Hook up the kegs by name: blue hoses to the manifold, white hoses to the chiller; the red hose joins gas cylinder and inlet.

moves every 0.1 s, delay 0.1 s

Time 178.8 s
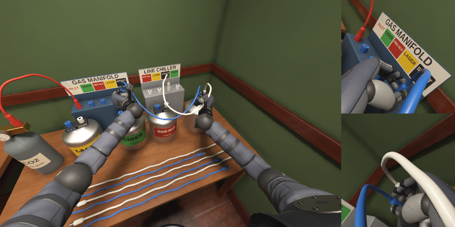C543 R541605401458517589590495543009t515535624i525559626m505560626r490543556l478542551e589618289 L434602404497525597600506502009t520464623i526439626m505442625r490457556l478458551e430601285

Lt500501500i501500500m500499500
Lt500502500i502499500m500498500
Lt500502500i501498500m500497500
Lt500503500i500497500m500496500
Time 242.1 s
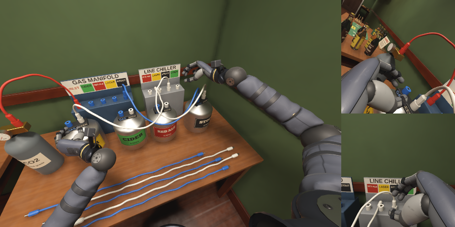C543 R519572393426563524491455589023t515528625i524566625m507566625r490540566l478539560e611577306 L401601334455517588589514543023t515472624i524434625m506435625r490460566l479461559e411628238

R486502498506487489500
R486502498506487489500
R486502497506487488500
R486501497506487488500
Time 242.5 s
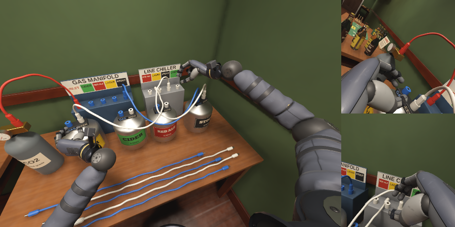C543 R513573392434574516463450579023t515528625i524566625m507566625r490540566l478539560e606576311 L401601334455517588589514543023t515472624i524434625m506435625r490460566l479461559e411627238

R486501497507487489500
R486502497507487489500
R487502497506487489500
R487502497506487489500
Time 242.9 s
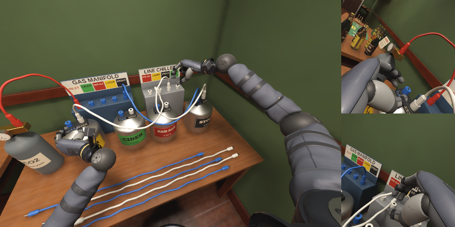C543 R507575391446583512440452564023t515528625i524566625m507566625r490540566l478539560e599575316 L401601334455517588589514543023t515472624i524434625m506435625r490460566l479461559e411627238

R487502497506487489500
R487502497506487490500
R488503498506487490500
R489504498506487489500
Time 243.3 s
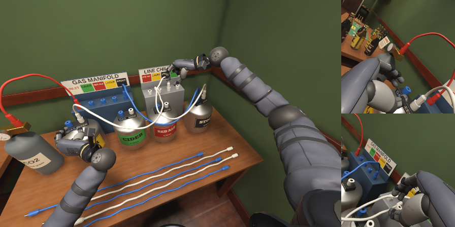C543 R502576389457590510422458546023t515528625i524566625m507566625r490540566l478539560e592573321 L401601334455517588589514543023t515472624i524434625m506435625r490460566l479461559e411627238

R489504497506487489500
R489504497506487489500
R489504497507487489500
R490505497507487490500
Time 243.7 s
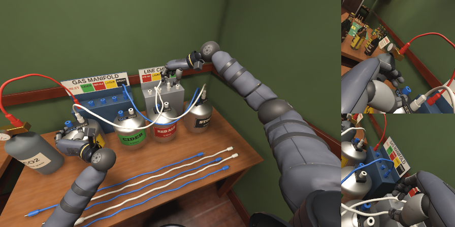C543 R498578388471595511408469525023t515528625i524566625m507566625r490540566l478539560e584570325 L401601334455517587589514543023t515472624i524434625m506435625r490460566l479461559e411627238

R491506498506487490500
R492506498506487489500e484487507
R493506498506487489500
R494507498506488490500
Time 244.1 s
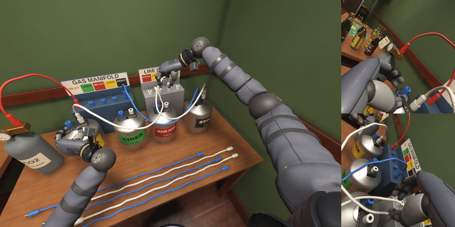C543 R494581387483597516402483503023t515528625i524566625m507566625r490540566l478539560e576565328 L401601334455517587589514543023t515472624i524434625m506435625r490460566l479461559e411627238

R496507499506489491500
R497507499505491493500
R498505499503494495500
R499503499501496497500
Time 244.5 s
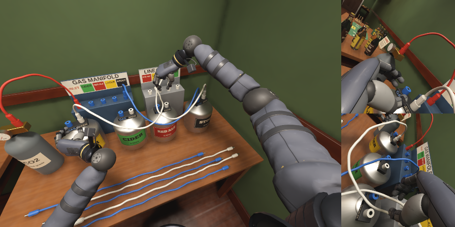C543 R493583387493597522401495487023t515528625i524566625m507566625r490540566l478539560e571563330 L401601334455517588589514543023t515472624i524434625m506435625r490460566l479461559e411627238

R500501500501498498500
hold
R500499500500500500500
hold
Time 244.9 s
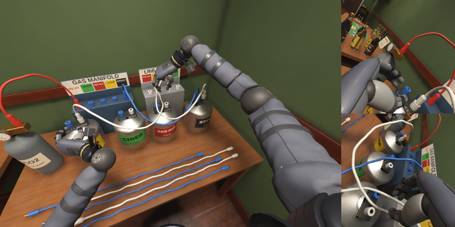C543 R492585387496597524402500482023t515528625i524566625m507566625r490540566l478539560e570562330 L401601334455517588589514543023t515472624i524434625m506435625r490460566l479461559e411627238

R501500500
R501503504500499501500
R501507508499499502500
R501512512498498502500
R500516515499497502500
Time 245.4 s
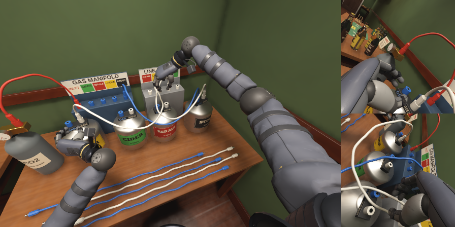C543 R493586389494597523402498481023t515528625i524566625m507566625r490540566l478539560e569563331 L401601334455517588589514543023t515472624i524434625m506435625r490460566l479461559e411628238

R499519514499496503500
R498521512498496503500
R497522509498497503500
R496522507499497503500
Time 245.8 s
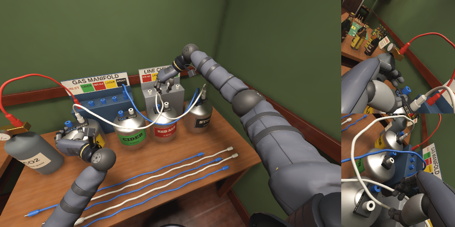C543 R492594395489597520403494476023t515528625i524566625m507566625r490540566l478539560e562566331 L401601334455517588589514543023t515472624i524434625m506435625r490460566l479461559e411627238

R495523505499497503500
R495523503499497503500
R495521502499498502500
R496518501499499501500
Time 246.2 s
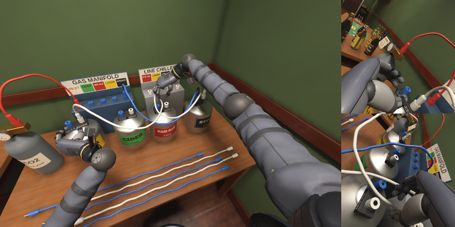C543 R490603397484597517405489472023t515528625i524566625m507566625r490540566l478539560e557569331 L401601334455517588589514543023t515472624i524434625m506435625r490460566l479461559e411627238

R496512500
R498507500
hold
hold
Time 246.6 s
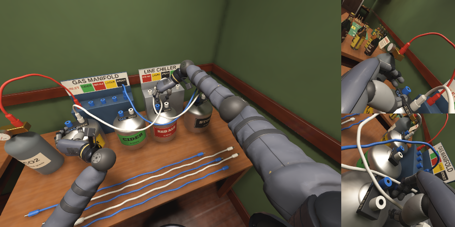C543 R488610397482597516405488471023t515528625i524566625m507566625r490540566l478539560e554571331 L401601334455517588589514543023t515472624i524434625m506435625r490460566l479461559e411627238

hold
hold
hold
hold
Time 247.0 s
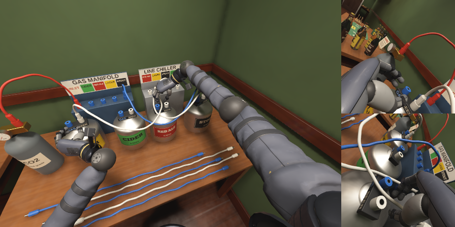C543 R488610397483597516405488471023t515528625i524566625m507566625r490540566l478539560e554571331 L401601334455517588589514543023t515472624i524434625m506435625r490460566l479461559e411627238

Rt500502500i499498500m500498500
Rt500506500i499495500m500495500
Ri500495500m500495500
Rt500505500i500495500m500495500
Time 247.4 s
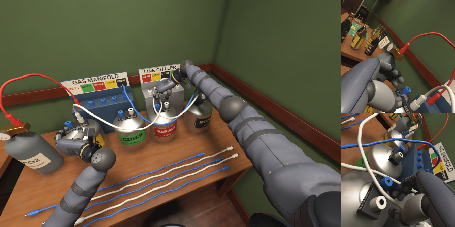C543 R488610397483597516405488471019t515530625i524564626m506563625r490540566l478539560e554571331 L401601334455517588589514543023t515472624i524434625m506435625r490460566l479461559e411627238

Rt500505500i500495500m500495500
Rt500505500i500494500m500495500
Rt500505500i500494500m500494500
Rt500505500i500494500m500494500
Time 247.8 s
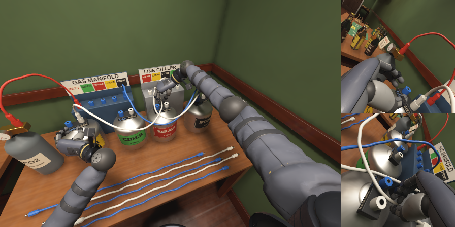C543 R488610397483597516405488471007t515536625i524558626m507558626r490540566l478539560e554571331 L401601334455517588589514543023t515472624i524434625m506435625r490460566l479461559e411627238

Rt500505500i500494500m500494500
Rt500507500i500493499m500494500
Ri500494498m500495499
Rt500505498i499496499
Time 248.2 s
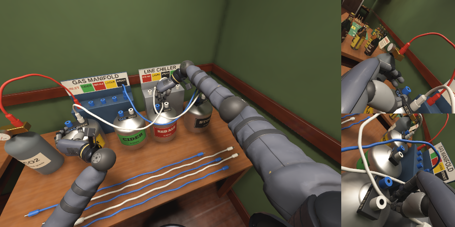C543 R488610397483597516405488471000t515541626i524551626m507550626r490540566l478539560e554571331 L401601334455517588589514543023t515472624i524434625m506435625r490460566l479461559e411627238

Rt501516495i498493497m499492496r500500498l501500498
Rt502523491i496491496m498489494r500500497
Rt502526490i496489495m498488493r500500497l501500497
Rr500500497
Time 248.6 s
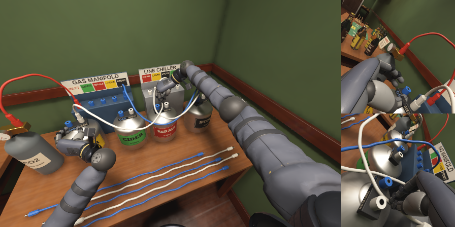C543 R488610397483597516405488471000t515543626i524548625m507549626r490540564l479539558e554571331 L401601334455517588589514543023t515472624i524434625m506435625r490460566l479461559e411627238

Rr500500497l500500498
Ri495490496r500500497l500500498
Rt502517492m501492496r500500497l500500498
Rr500501497l501501498
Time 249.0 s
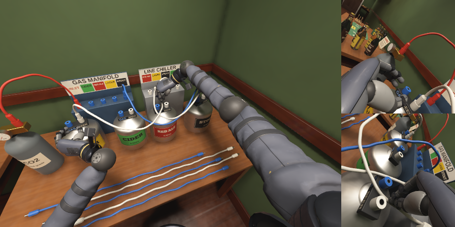C543 R488610397483597516405488471000t515550624i526547625m504545624r490540561l479539556e554571331 L401601334455517588589514543023t515472624i524434625m506435625r490460566l479461559e411627238

Rl500501498
Rr500501498l500501498
Rr499501498l500501498
hold
Rr499501499l500501499
Rr500502499
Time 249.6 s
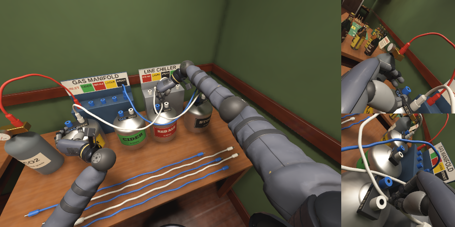C543 R488610397483597516405488471000t516550623i526548625m505544624r490542556l478542551e554571331 L401601334455517588589514543023t515472624i524434625m506435625r490460566l479461559e411627238

Rt501516493i495491496m500493496r500501500
R500498500t500506497i497497498m500501498r500499502l500500501
R500497500t500489501i499509501m501512501r500499504l501499503
R500497499t500478501i500517501m502520502r500498508l501498504
Rt499477502i500516501m501518502l501498506
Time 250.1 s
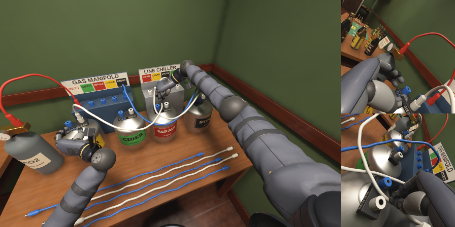C543 R488610397483597516405488471000t515551623i525548625m504546624r490542557l478542552e554571331 L401601334455517588589514543023t515472624i524434625m506435625r490460566l479461559e411627238

R500500500t499479503i500510500r500500504
Ri499504500m501506500r500500502l500499504
Rr500500502l500500502
Rm501502500l500500501
